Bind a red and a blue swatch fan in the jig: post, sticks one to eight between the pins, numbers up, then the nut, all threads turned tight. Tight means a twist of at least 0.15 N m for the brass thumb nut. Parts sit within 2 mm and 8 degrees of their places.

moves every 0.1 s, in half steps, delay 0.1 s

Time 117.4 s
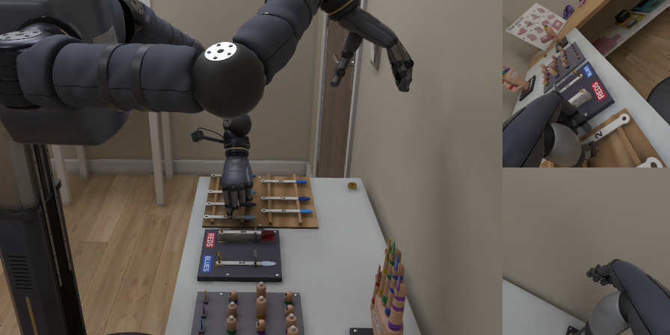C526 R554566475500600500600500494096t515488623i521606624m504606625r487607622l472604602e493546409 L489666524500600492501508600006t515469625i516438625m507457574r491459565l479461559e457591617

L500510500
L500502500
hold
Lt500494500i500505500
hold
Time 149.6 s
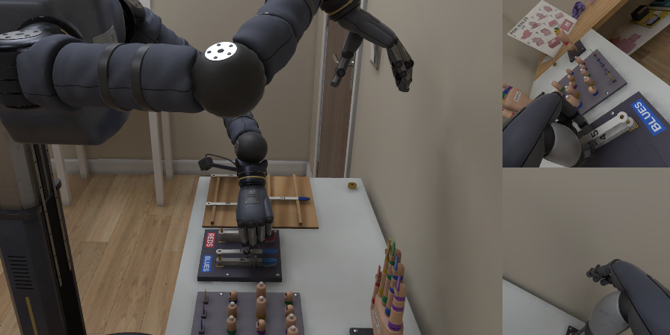C526 R554566475500600500600500494096t515488623i521606624m504606625r487607622l472604602e493546409 L499661478503600491499509600003t515467624i516442625m507456572r490460564l478461558e481604582

L502502502
L500500504
L496500504
L494500501
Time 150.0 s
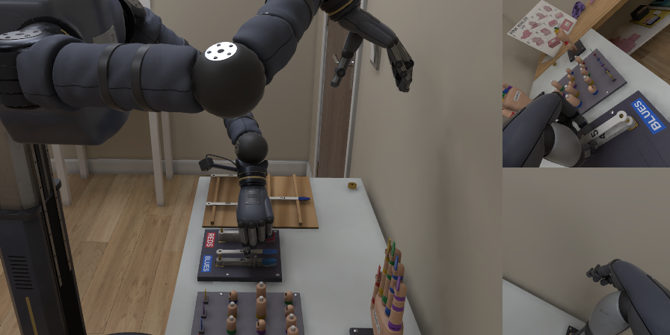C526 R554566475500600500600500494096t515488623i521606624m504606625r487607622l472604602e493546409 L499661478503600491499509600003t515467624i516442625m507456572r490460564l478461558e481604583

L496502498
L500502496
L502502498
L502502500
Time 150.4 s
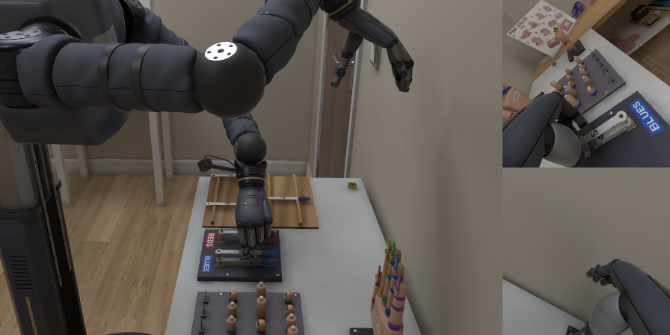C526 R554566475500600500600500494096t515488623i521606624m504606625r487607622l472604602e493546409 L499662478503600491499509600003t515467624i516442625m507456572r490460564l478461558e480604582

L502504502
L502508502500500502500
L502510500501500506500
L502506500501500506500t501498500i500501500l501499499
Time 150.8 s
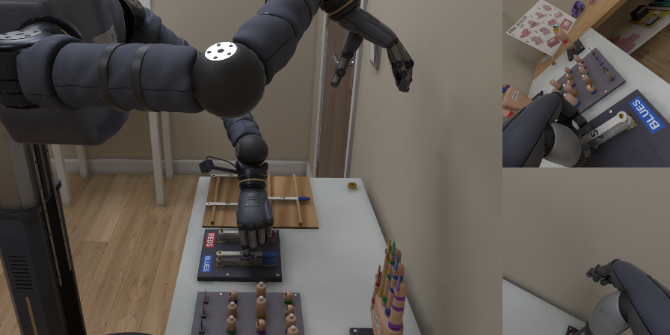C526 R554566475500600500600500494096t515488623i521606624m504606625r487607622l472604602e493546409 L499663478502600491499509600002t515467624i516442625m507456572r490460564l478461558e480604582

hold
L500500500
hold
hold
L500506500
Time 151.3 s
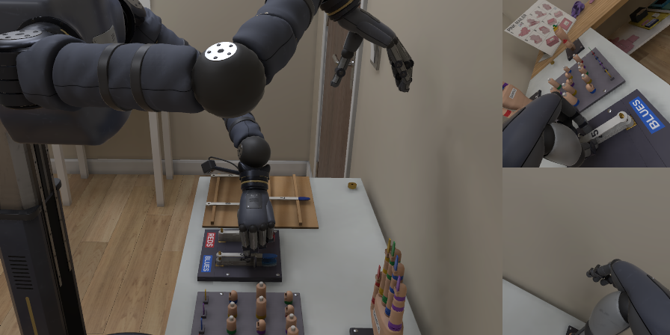C526 R554566475500600500600500494096t515488623i521606624m504606625r487607622l472604602e493546409 L500663478500600491499509600002t516466624i516441625m507456572r490460564l479460557e481604582

L500510500
L498512500500500498500
L496508500
L498504500500500498500t500499500i500501500
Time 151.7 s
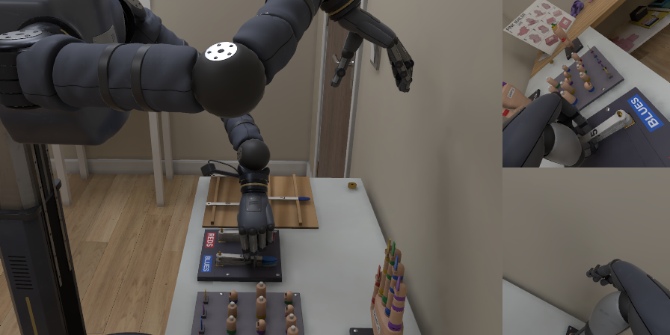C526 R554566475500600500600500494096t515488623i521606624m504606625r487607622l472604602e493546409 L499666478501600491499509600002t516466624i516441625m507456572r490460564l479460557e480605581

L500502500t500501500i500499500
Lt500503500i500498500
Lt500504500i500496500
hold
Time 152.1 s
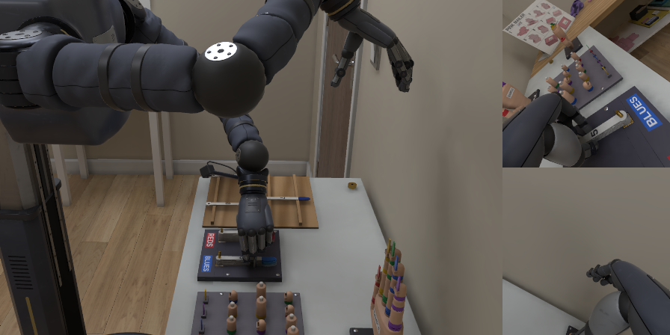C526 R554566475500600500600500494096t515488623i521606624m504606625r487607622l472604602e493546409 L499666478502600491499509600005t515468624i516440625m507456572r490460564l479460557e480605581

Li499496500m500500501r500500501l500500501
Lm500500502r500500502
L500496500l500500502
L500488500
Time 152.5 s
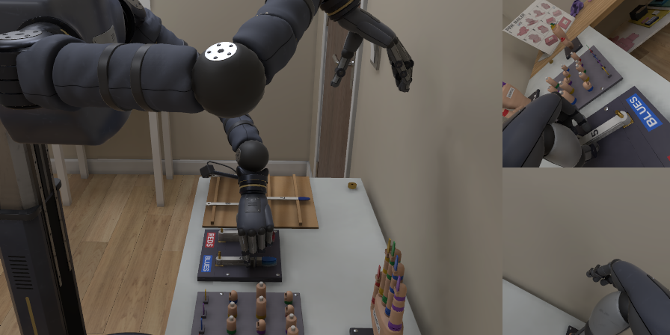C526 R554566475500600500600500494096t515488623i521606624m504606625r487607622l472604602e493546409 L499666478502600491499509600009t515470624i515436625m507456573r490460565l479460558e480605581

L500478504l500501501
L497468526
L494466555
L491478581
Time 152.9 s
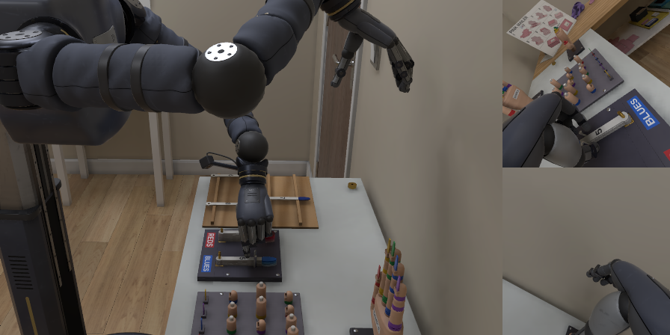C526 R554566475500600500600500494096t515488623i521606624m504606625r487607622l472604602e493546409 L499660482502600491499509600009t515470624i515436626m507456574r490460566l479461559e480603584

L488490598t499499500i500501500e471460584
L489498606t500498499i501503499m500501499l500500499
L491500606t500499500i500501500m500501501l501500500
L489502604500502502500t500498500i500502500m499500500
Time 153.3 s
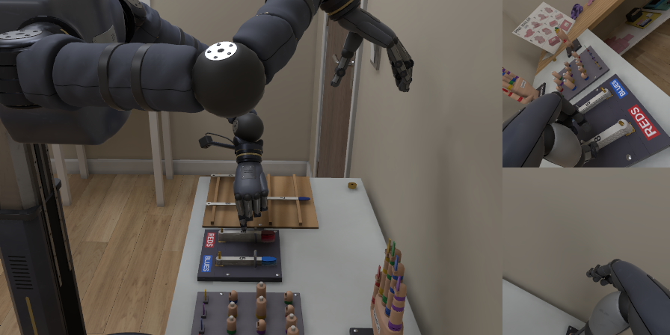C526 R554566475500600500600500494096t515488623i521606624m504606625r487607622l472604602e493546409 L497658504502600491499509600007t515469624i516438625m507456573r490460566l479461559e473595602

L489502604t500499500i500501500m500500499r500500499l500500499
L489500604t500498500m500500498r500500498
L489500604t500501500i500499500m500500501r500500501l500500501
L489500604t500501500
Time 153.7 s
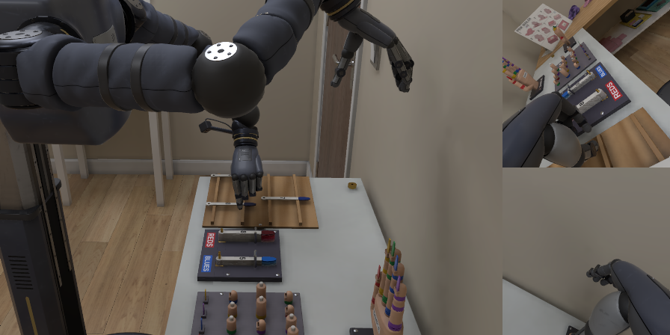C526 R554566475500600500600500494096t515488623i521606624m504606625r487607622l472604602e493546409 L494658527502600491500509600005t515468624i516439625m507457573r490460564l479461558e462585618

L489502604502502502500
L489502604
L491500604
L491500606
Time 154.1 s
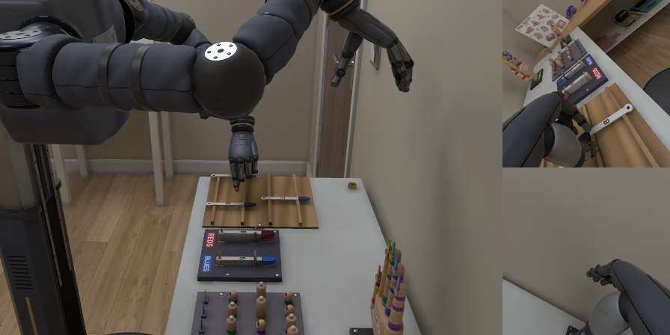C526 R554566475500600500600500494096t515488623i521606624m504606625r487607622l472604602e493546409 L492658550501600491500509600007t515469624i516438625m506456574r490460566l479461560e450575628

L489500604
L490504598500502500500
L491508587
L495514563
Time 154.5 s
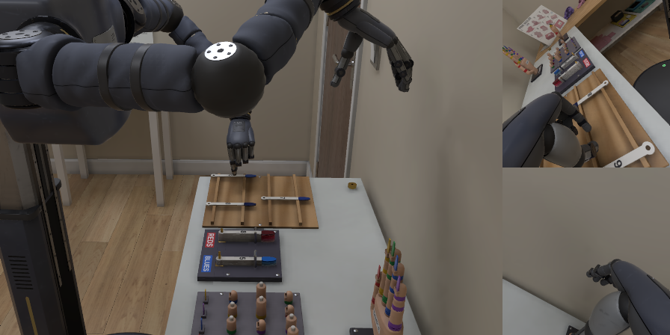C526 R554566475500600500600500494096t515488623i521606624m504606625r487607622l472604602e493546409 L490659573501600491501509600007t515469624i516438625m506456574r490460566l479461560e440566632

L496518539
L498512518
hold
L500500500
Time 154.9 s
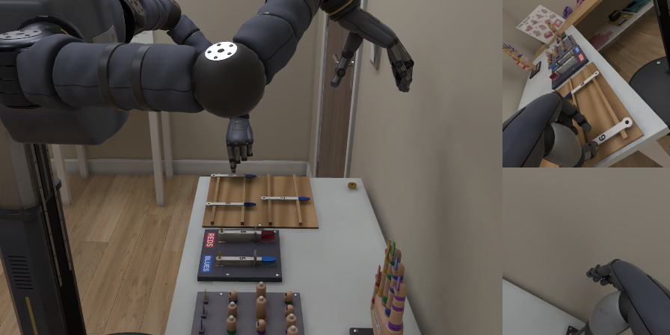C526 R554566475500600500600500494096t515488623i521606624m504606625r487607622l472604602e493546409 L489662580501600491501509600007t515469624i516438625m506456574r490460566l479461560e439564633

hold
L500504500
L500518500500500502500
L502530498
L502530498
L500522500
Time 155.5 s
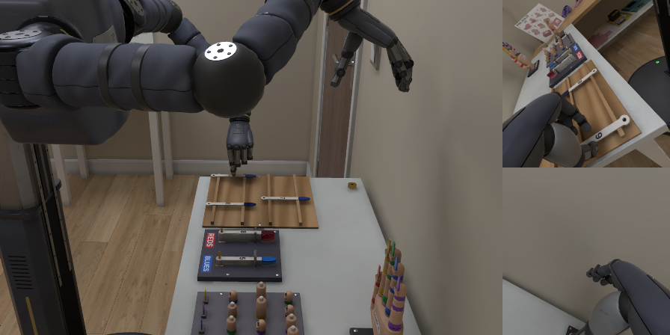C526 R554566475500600500600500494096t515488623i521606624m504606625r487607622l472604602e493546409 L489665580500600491501509600007t515469624i516438625m506456574r490460566l479461560e440567632

hold
hold
Lt500497500i500504500
L500500500t500496500
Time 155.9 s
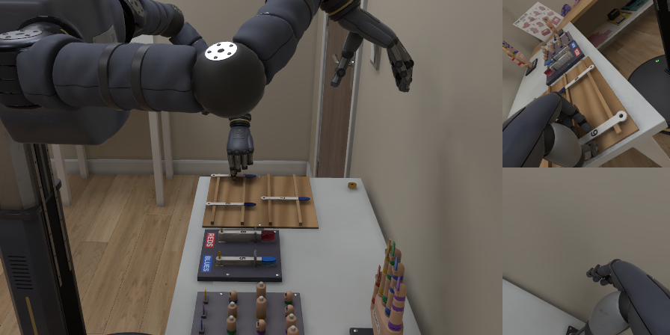C526 R554566475500600500600500494096t515488623i521606624m504606625r487607622l472604602e493546409 L489668580500600491501509600007t515469624i516438625m506456574r490460566l479461560e441569631

Lt500496500i501505500
Lt500496500i501505500
Lt500499499i500502499r500500499
Lm500500498r500500498l500500499
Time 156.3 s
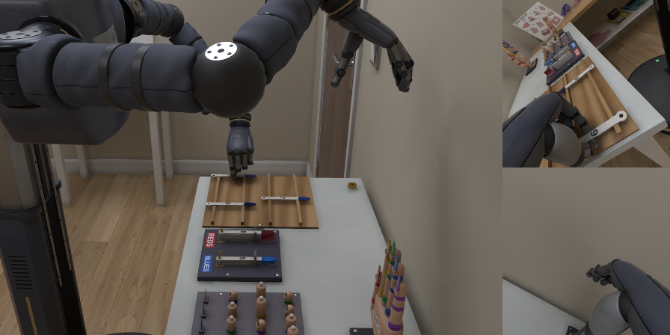C526 R554566475500600500600500494096t515488623i521606624m504606625r487607622l472604602e493546409 L489668580500600491501509600002t515466624i516441626m506456574r490460566l479461560e441569631

L500498500t500499499l500500498
L500490500m500500498
L500480498m500500498r500499499
L501458492
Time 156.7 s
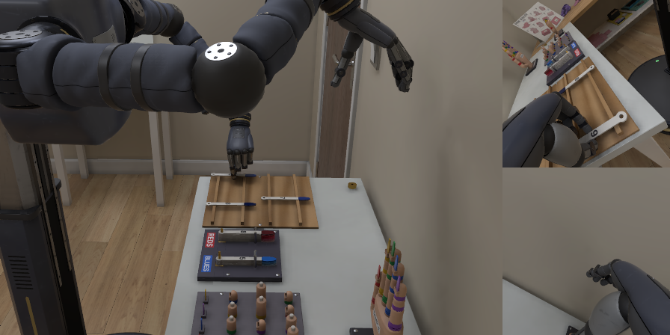C526 R554566475500600500600500494096t515488623i521606624m504606625r487607622l472604602e493546409 L489667580500600491501509600002t515466624i516442625m506456573r490460565l479461558e441568632

L502440478
L505444449
L508460421
L508478407498500498500e527518491
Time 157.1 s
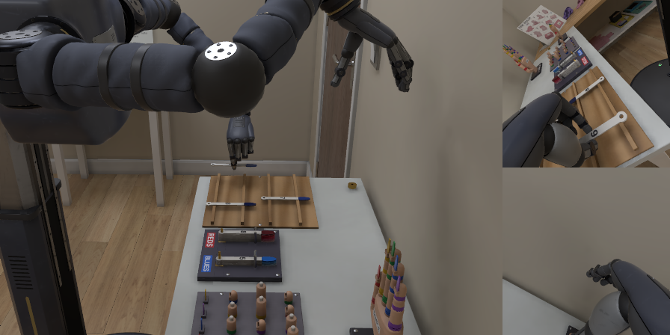C526 R554566475500600500600500494096t515488623i521606624m504606625r487607622l472604602e493546409 L490657574500600492501508600002t515466624i516442625m506456571r490459564l479461558e439564633

L511492400
L511498398
L507500399500500500500
L507500401
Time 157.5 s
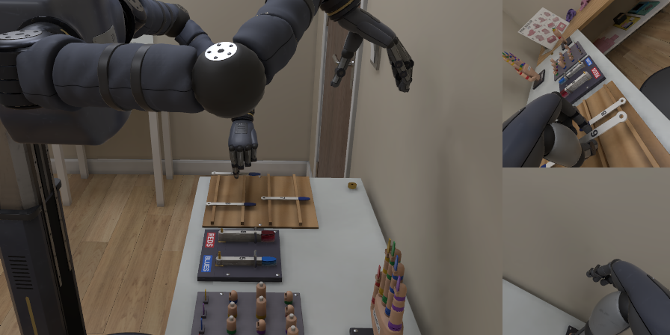C526 R554566475500600500600500494096t515488623i521606624m504606625r487607622l472604602e493546409 L492654553501600491501509600002t515466624i516442625m506456571r490459564l479461558e446570630

L507500401500500498500
L509498398e558542460
L509498398
L511500400
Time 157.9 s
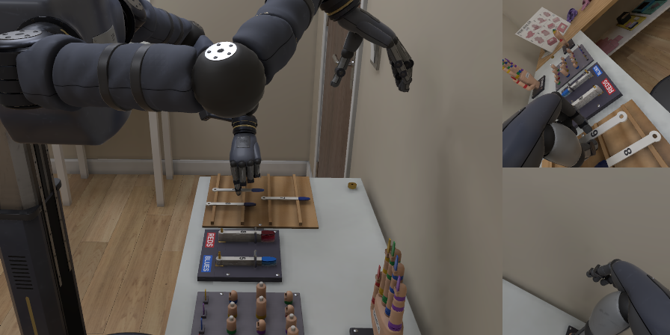C526 R554566475500600500600500494096t515488623i521606624m504606625r487607622l472604602e493546409 L494654530501600491502509600002t515466624i516442625m506456571r490459564l479461558e458580622

L509500400
L507500401500500498500
L509498400
L509500400
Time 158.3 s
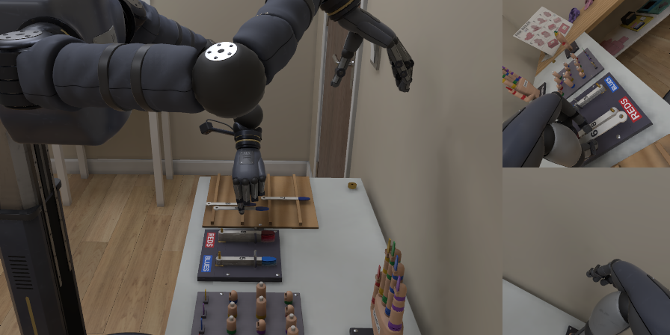C526 R554566475500600500600500494096t515488623i521606624m504606625r487607622l472604602e493546409 L496654508502600491502509600002t515466624i516442625m506456571r490459564l479461558e471591608

L509500400
L508506409500500498500
L508512421
L502522445
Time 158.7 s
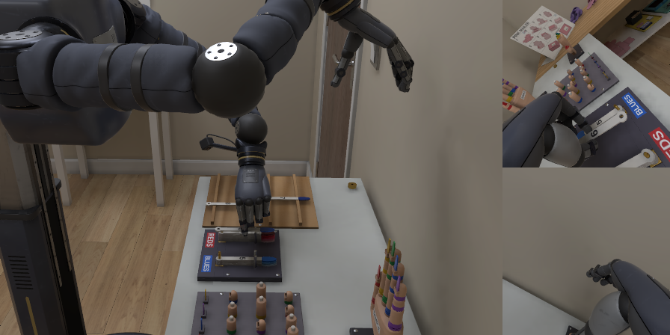C526 R554566475500600500600500494096t515488623i521606624m504606625r487607622l472604602e493546409 L498655486502600491502509600002t515466624i516442625m506456571r490459564l479461558e480599591

L501526470
L501518488
hold
hold
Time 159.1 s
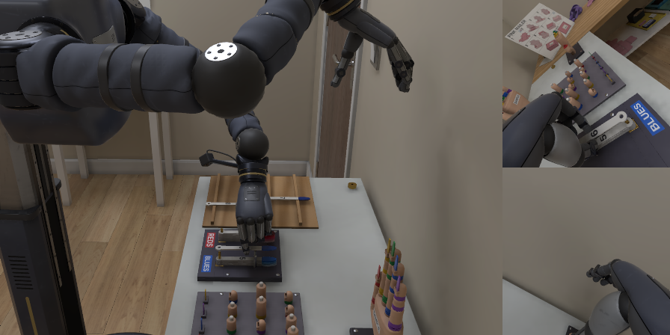C526 R554566475500600500600500494096t515488623i521606624m504606625r487607622l472604602e493546409 L499659478503600491502509600002t515466624i516442625m506456571r490459564l479461558e481603582

hold
L500502500500498498500
L500506500500496498500e500498502
L498506502e500498502
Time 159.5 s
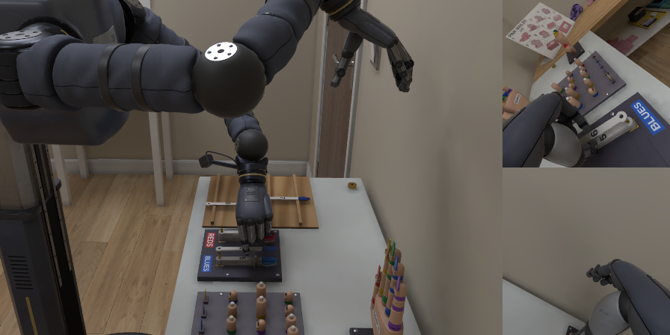C526 R554566475500600500600500494096t515488623i521606624m504606625r487607622l472604602e493546409 L499660478504600491501509600002t515466624i516442625m506456571r490459564l479461558e481603583

L500506502
L500504498
L500502496
L502502500
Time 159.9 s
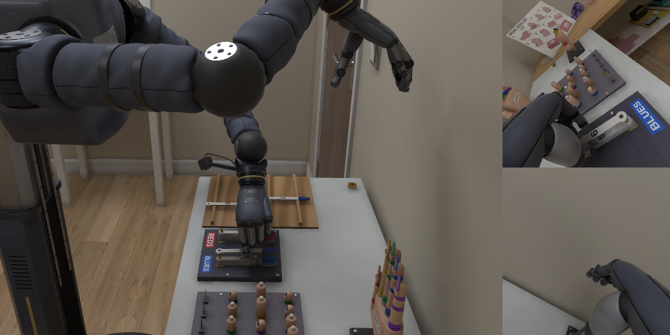C526 R554566475500600500600500494096t515488623i521606624m504606625r487607622l472604602e493546409 L499661478504600491500509600002t515466624i516442625m506456571r490459564l479461558e481603583

hold
L500500504
L496500504
hold
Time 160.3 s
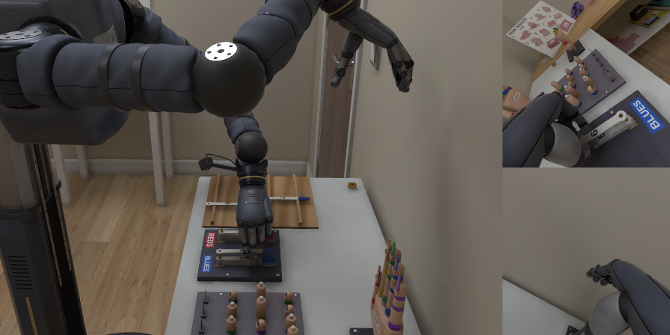C526 R554566475500600500600500494096t515488623i521606624m504606625r487607622l472604602e493546409 L499661478504600491500509600002t515466624i516442625m506456571r490459564l479461558e481603583

L496502498
L498502496t501498500r500500499l500499499
L502502496
L502504500
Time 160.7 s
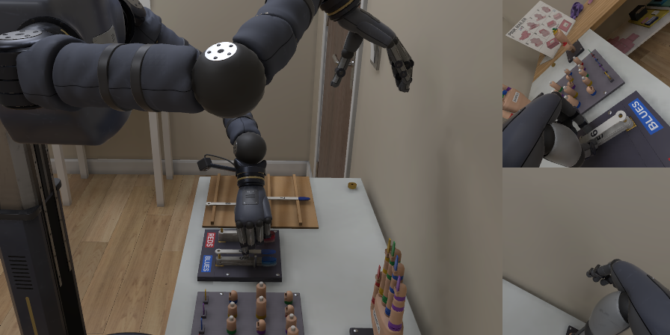C526 R554566475500600500600500494096t515488623i521606624m504606625r487607622l472604602e493546409 L499661478504600491500509600002t515466624i516442625m506456571r490459563l479461557e481603583

L500504502
L500506502500500504500
L502508500501500506500i500501500
L504506500
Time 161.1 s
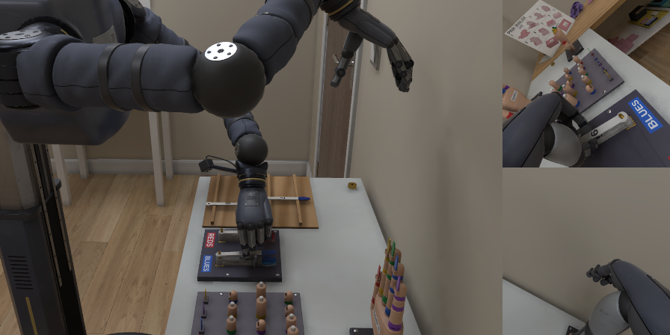C526 R554566475500600500600500494096t515488623i521606624m504606625r487607622l472604602e493546409 L499663478502600491500509600002t516466624i516441625m506456571r490459563l478460557e481604582

L502502500
hold
hold
L500504500
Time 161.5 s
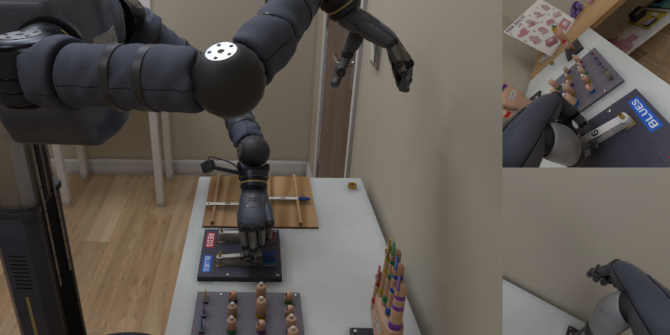C526 R554566475500600500600500494096t515488623i521606624m504606625r487607622l472604602e493546409 L499663478501600491500509600002t516466624i516441625m506456571r490459563l478460557e481604582

L500508500500500498500
L498506500
Lt500499500
L496500500
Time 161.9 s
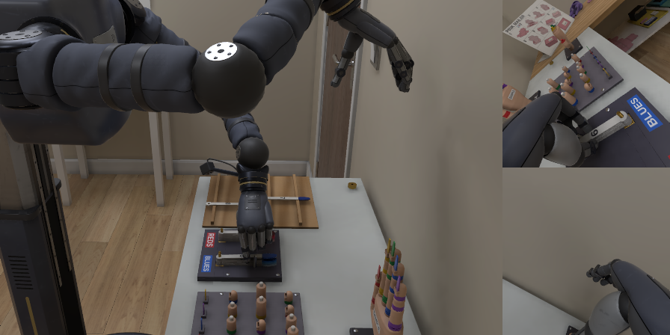C526 R554566475500600500600500494096t515488623i521606624m504606625r487607622l472604602e493546409 L499664478502600491500509600002t516466624i516441625m506456571r490459563l478460557e481604582

hold
L500502500
L502504500
Li500501500
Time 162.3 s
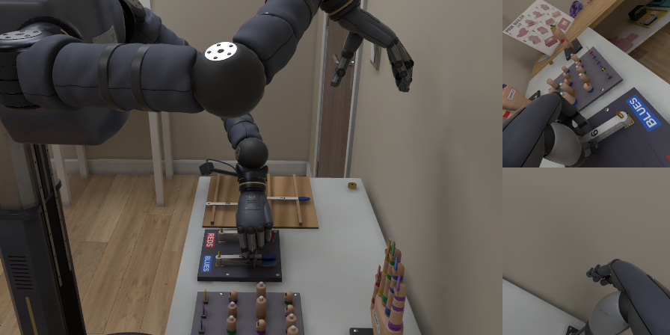C526 R554566475500600500600500494096t515488623i521606624m504606625r487607622l472604602e493546409 L499665478502600491500509600002t516466624i516441625m506456571r490459563l478460557e480604582

Lt500501500i500499500
Lt500503500i500498500
L500500500t500504500i500496500
hold
